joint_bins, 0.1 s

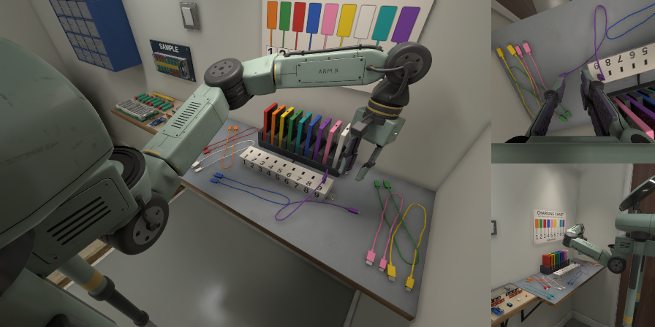R joints -12 107 81 85 -116 -105 -61, 645 -286 143, -17 5 -98, 29 96 0, 27. Torso joints 585. Base. Camera 168 -330 534, 58 47 -66, 60 -80 -4

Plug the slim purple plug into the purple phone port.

129 123 128 133 138 130 156 107 129 128 128 128
